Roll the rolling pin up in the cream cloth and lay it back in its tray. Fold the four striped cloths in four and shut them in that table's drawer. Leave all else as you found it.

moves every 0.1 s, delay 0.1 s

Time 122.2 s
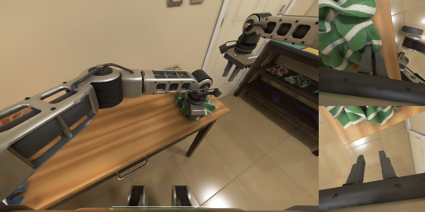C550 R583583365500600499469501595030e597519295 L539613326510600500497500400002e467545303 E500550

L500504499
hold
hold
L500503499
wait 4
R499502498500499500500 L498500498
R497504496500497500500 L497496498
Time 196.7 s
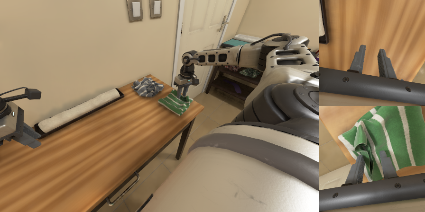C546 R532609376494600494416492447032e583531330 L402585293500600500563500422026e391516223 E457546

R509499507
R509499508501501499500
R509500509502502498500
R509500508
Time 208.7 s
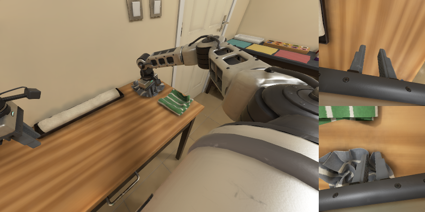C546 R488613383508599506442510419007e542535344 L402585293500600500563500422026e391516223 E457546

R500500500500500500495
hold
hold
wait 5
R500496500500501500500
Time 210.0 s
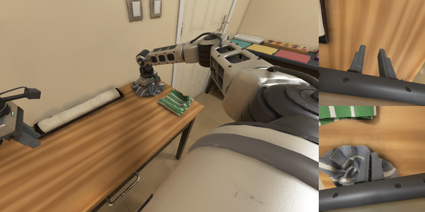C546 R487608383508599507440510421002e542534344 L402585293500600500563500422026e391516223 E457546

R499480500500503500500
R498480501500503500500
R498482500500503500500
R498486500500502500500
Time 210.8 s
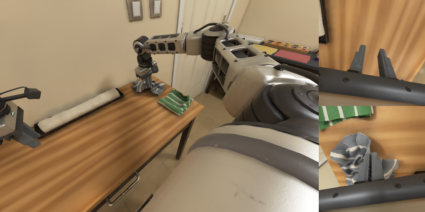C546 R486595383508599506434510425002e543528344 L402585293500600500563500422026e391516223 E457546

hold
R499493500500502501500
R499485500501504502500
R498479500501505502500
R497475500500506502500
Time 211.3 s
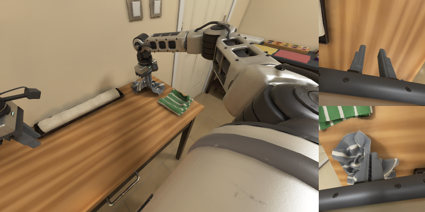C546 R486592383507600507432510427002e544527344 L402585293500600500563500422026e391516223 E457546

R497472501500507503500
R497469501501508503500e502487499
R497467500500509503500e502485498
R497465500500509504500
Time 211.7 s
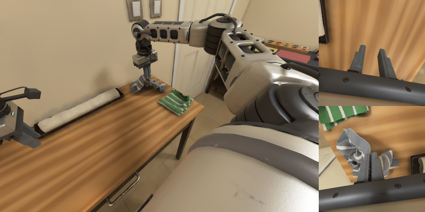C546 R485580383503600507424507435002e545523344 L402585293500600500563500422026e391516223 E457546

R497464501501509504500
R497463501501510504500
R496463500501511504500
R495463500501510504500
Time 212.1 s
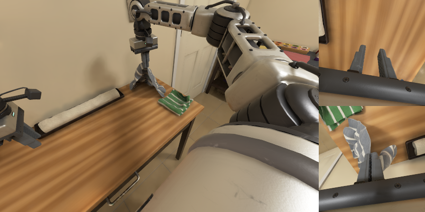C546 R483564384498600508415503447002e546517343 L402585293500600500563500422026e391516223 E457546

R495464499500510504500
R496464499500511504500
R496466499501511504500
R496468498501511504500
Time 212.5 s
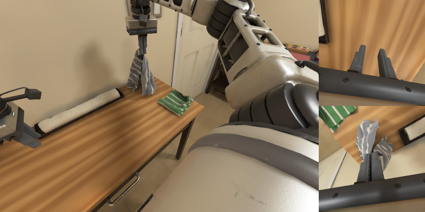C546 R481548383494599509408497462002e544512342 L402585293500600500563500422026e391516223 E457546

R495469497501511504500
R494469495501511505500e498485495
R493469492502511506500
R492468489502512505500
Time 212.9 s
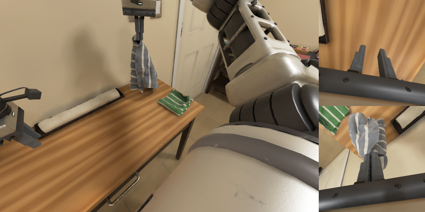C546 R479534382488599512403491478002e543506340 L402585293500600500563500422026e391516223 E457546

R490469486501513505500
R489470484501513506500
R489472482501513505500
R489475481501513505500
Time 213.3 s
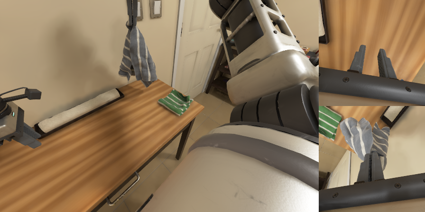C546 R474518375482597518402482499002e541499337 L402585293500600500563500422026e391516223 E457546

R489479480500513504500
R489483480499513503500
R488487479499513503500
R488491476498513503500
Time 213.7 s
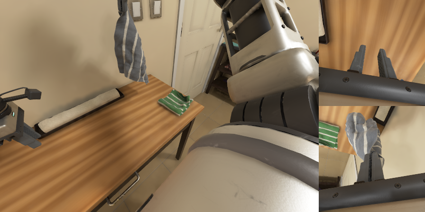C546 R470510367481596521404477516002e539495336 L402585293500600500563500422026e391516223 E457546

R487492473497514503500
R485493470497515504500e492489493
R484493467497515504500e493486491
R484493466497515503500e493483488
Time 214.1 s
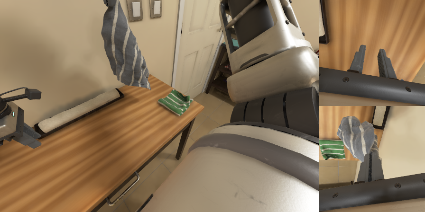C546 R464507355481596522411474537002e536491333 L402585293500600500563499422026e391516223 E457546

R484494467496514503500e491484488
R485496468497513504500
R486496471497513503500
R488496474497511503500
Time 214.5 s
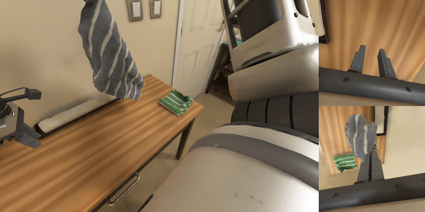C546 R457504341481596522423472557002e532485328 L402585293500600500563500422026e391516223 E457546

R490497479498509502500
R493498484499507502500
R496498491
hold
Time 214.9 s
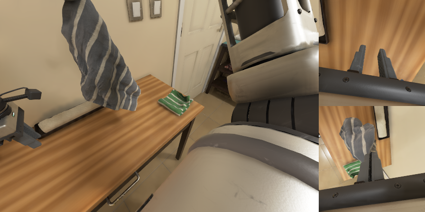C546 R452503330481596522433471569002e528482325 L402585293500600500563500422026e391516223 E457546

hold
hold
hold
E504500
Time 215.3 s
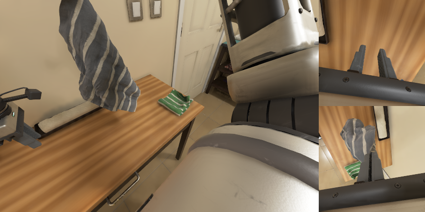C546 R452503330480596522433471568002e528482325 L402585293500600500563500422026e391516223 E457546

E523500
E554500
E587500
E611500
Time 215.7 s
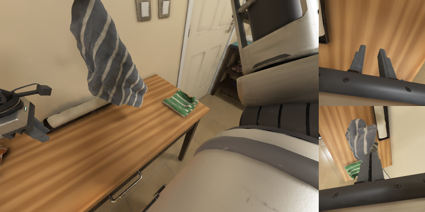C546 R466503336483596524443471577002e540482321 L411585305500600500552500414026e391516238 E465546

E620500
E610500
E584500
E549500
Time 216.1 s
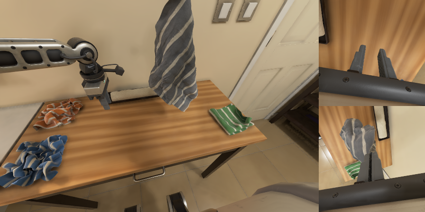C546 R515503340495596529481471594002e575482295 L452585336500600500510500400026e404516284 E490546

hold
hold
hold
hold
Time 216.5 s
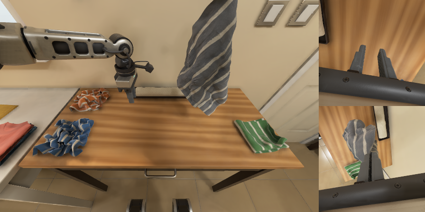C546 R533503336500596529498471596002e585482281 L471585343500600500493500400026e415516300 E500546

hold
hold
hold
hold
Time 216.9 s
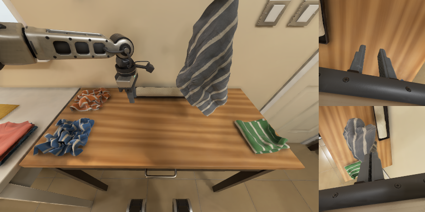C546 R533503336500596529498471596002e585482281 L471585343500600500493500400026e415516300 E500546

hold
hold
hold
hold
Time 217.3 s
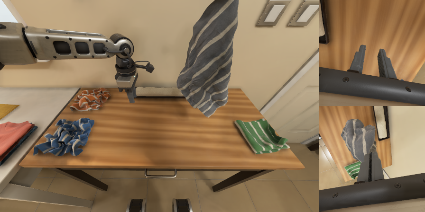C546 R533503336500596529498471596002e585482281 L471585343500600500493500400026e415516300 E500546

hold
hold
hold
hold
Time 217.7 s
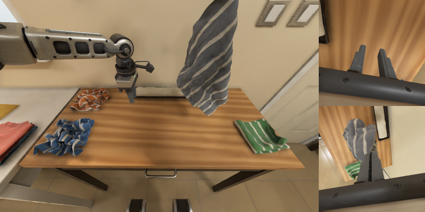C546 R533503336500596529498471596002e585482281 L471585343500600500493500400026e415516300 E500546

hold
hold
hold
hold
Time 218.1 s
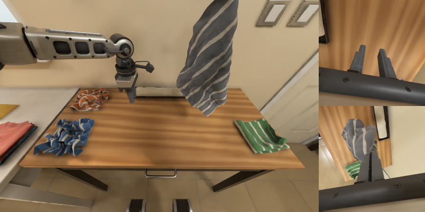C546 R533503336500596529498471596002e585482281 L471585343500600500493500400026e415516300 E500546

hold
hold
hold
hold
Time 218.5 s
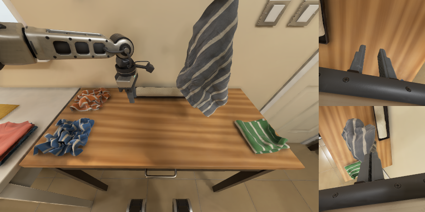C546 R533503336500596529498471596002e585482281 L471585343500600500493500400026e415516300 E500546

hold
hold
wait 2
R500500500500498499500 L501498499500500498500
R501500500500494498500 L502496498500499497503
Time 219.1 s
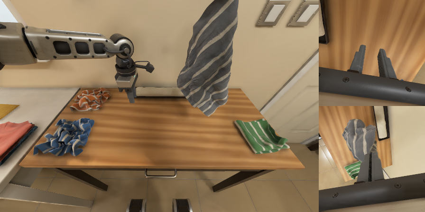C546 R533503336500596529497471596002e585482281 L471585343500600500493500400026e414516299 E500546

R500500499500492497500 L503494498500499496500
R501500499500491497500 L504493498500500494500
R501500499499489497500 L505492497500500493500
R501500499499487496500 L505491496499499493504
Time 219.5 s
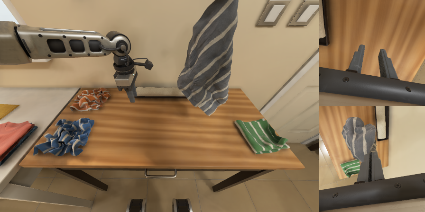C546 R533503336501596529486471595002e585482281 L472583342507600500493500400029e412516298 E500546

R501500499500486496500 L506491496499499492500
R501500499500486496500 L506490496500499492500
R501500499500485495500 L506489496500499491500
R501500499500484495500e501499498 L507489496500499491504
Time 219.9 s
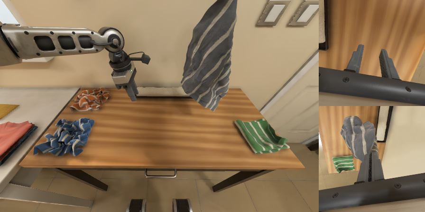C546 R534503335500596529465473590002e586483282 L475579340518598499495500400033e408517296 E500546

R501500498500484495500e502497495 L506489496499499491500
R502500498500484495500e502495494 L507488496499499490500
R502500499500483495500 L507487495500499490500
R501500499500483495500 L507487495500499490504
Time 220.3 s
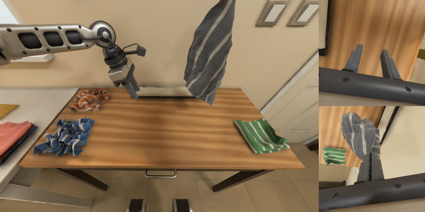C546 R534503335501596529442477578002e586482280 L478573339532595499496500400037e404518294 E500546

R501500498500484495500 L507487496500499490500
R501500498500484495500 L506488496499500490500
R501500499500484495500 L506488496499500491500
R501500499500484495500 L506489496500499491503
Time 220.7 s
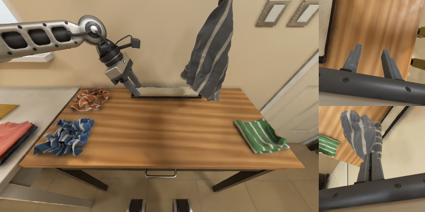C546 R535503334501596529422482560002e587483281 L481568337546589499497500400041e400520291 E500546

R501500499499485495500e501500498 L506489496500499491500
R501500498499486496500 L505489496500499492500
R501500499500487496500e501498497 L506489497500499492500
R502500499500488496500 L505491497499499493504
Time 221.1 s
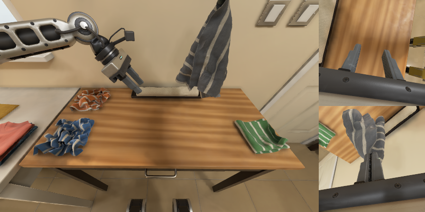C546 R536503333500596529408489538002e588483280 L484562334559581500499500400044e396522288 E500546

R501499499500490497500 L504492497499500494500
R500500499500491498500 L503493497500500495500
R501500499500492498500 L503494498500500495500
R501500500500494498500 L503495499500500496500
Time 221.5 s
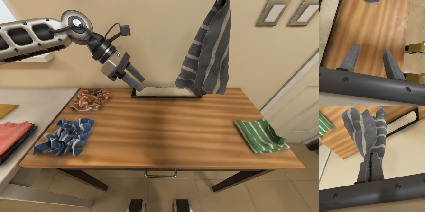C546 R536502333500596529403493525002e588483280 L485559333565576500500500400048e394523287 E500546

R500500500500497499500
L500500500500500500503
R500500500
hold
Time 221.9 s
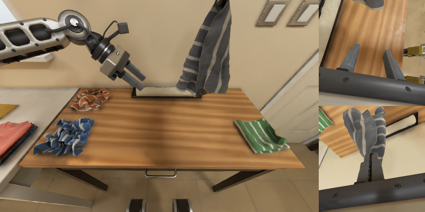C546 R536502333500596529402495519002e588483280 L486557333568573500500500400049e394523287 E500546

L500500500
hold
hold
hold
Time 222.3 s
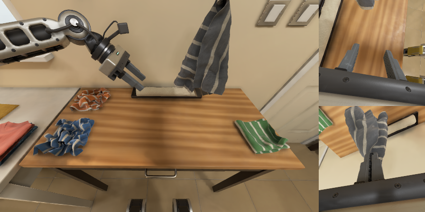C546 R536502333500596529402495519002e588483280 L486557333568574500500500400051e394523287 E500546

hold
hold
hold
hold
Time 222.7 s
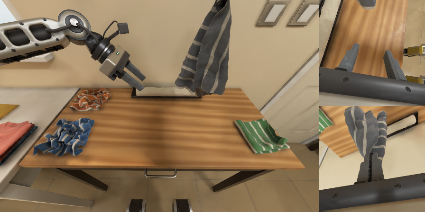C546 R536502333500596529402495519002e588483280 L486557333568574500500500400051e394523287 E500546

hold
hold
hold
hold
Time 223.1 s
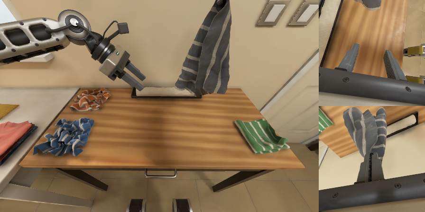C546 R536502333500596529402495519002e588483280 L486557333568574500500500400051e394523287 E500546

hold
hold
hold
hold
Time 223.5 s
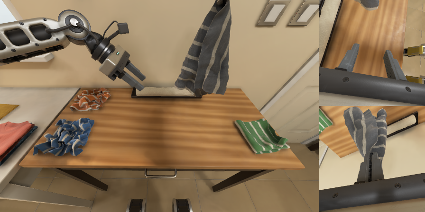C546 R536502333500596529402495519002e588483280 L486557333568574500500500400051e394523287 E500546

hold
hold
hold
hold
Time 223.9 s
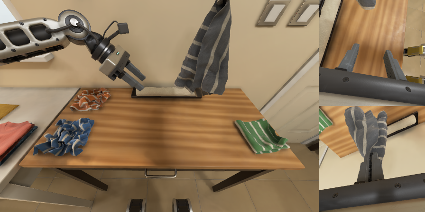C546 R536502333500596529402495519002e588483280 L486557333568574500500500400051e394523287 E500546

L505499499500500499500
L510498499500500497500
L514498499500500497500
L516498499500500496500
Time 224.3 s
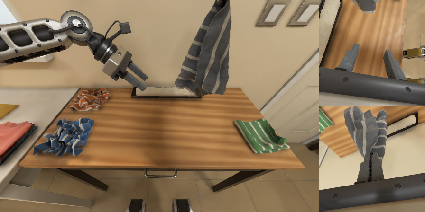C546 R536502333500596529402495519002e588483280 L490557333570572500500500400051e395524288 E500546

L519497498500500496500
L521497498500499495500e509498507
L522497498500500495500
L522496498500500495500
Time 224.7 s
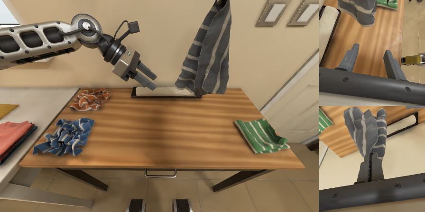C546 R536502333500596529402495520002e588483280 L498556332574567500500500400051e397524290 E500546

L521497498500500495500
L520497498500500496500
L519497498500500496500
L517498498500500496500
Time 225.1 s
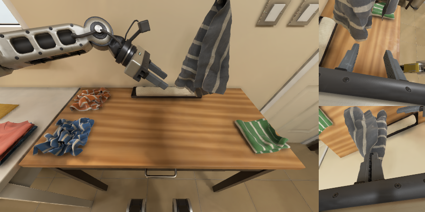C546 R536502333500596529402495519002e588483280 L507554331578562499500500400051e402524293 E500546

L513499499500500497500
L509498500500500498500
L505499500
L502500499500500499500
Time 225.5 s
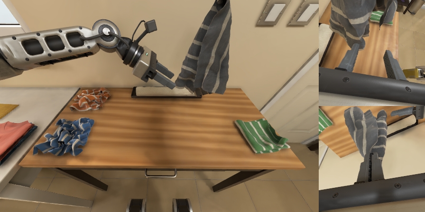C546 R536502333500596529402495519002e588483280 L512553331581559499500499400051e405525296 E500546

L500500500
hold
L500500500500500500494
L504500498500500497500
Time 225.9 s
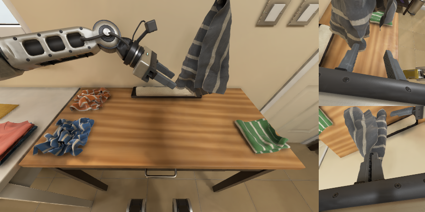C546 R536502333500596529402495519002e588483280 L512553331581558499500499400050e405526296 E500546

L508499497500500493496
L510498496500499490500
L512497496500499488495
L514497496500500487500
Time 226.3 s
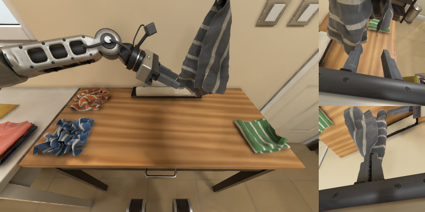C546 R536502333500596529402495519002e588483280 L516553329587549500500499400036e404529295 E500546

L515498496500500488496
L514498496500500490500
L514498497500500493500
L513500499
